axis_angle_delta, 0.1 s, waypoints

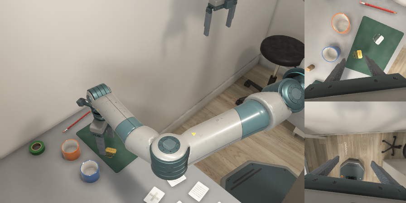R 602 17 1035, 0 0 -100, 0 -100 0, 128. L 431 713 843, 0 0 -100, 65 -76 0, 76. Camera -267 983 1825, 58 -40 -71, -56 -83 2

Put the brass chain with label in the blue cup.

right rotation: 0.70 -0.71 0.03 0.1
left position: 0.0 0.2 -0.9; rotation: 0.72 0.64 0.25 4.8; gripper: 3.6
